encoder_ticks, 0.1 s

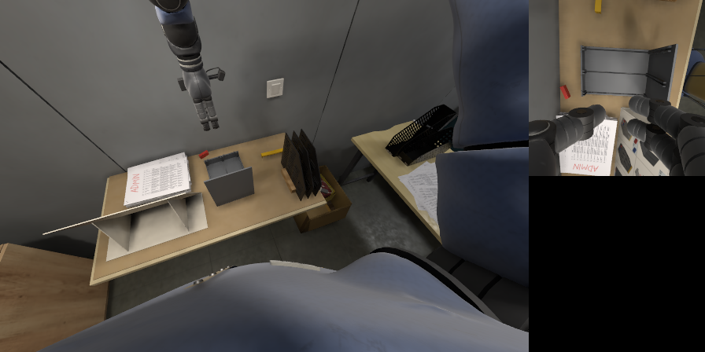R joints 128 4 -119 106 -55 29 -4, 654 142 1320, -1 1 -100, -96 -28 0, 26, tips 0 -25 177, 15 24 178, -15 24 178. Torso joints 927. Base. Head -5 56. Camera 128 -9 1730, 55 -5 -83, -9 -100 0
3500,2093,699,3257,1424,2381,2000,26,0,-25,177,15,24,178,-15,24,178,927,0,0,2048,1991,2686

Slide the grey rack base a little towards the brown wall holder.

3451,2075,667,3227,1444,2335,1984,26,0,-25,177,15,24,179,-15,24,179,927,0,0,2048,1991,2686
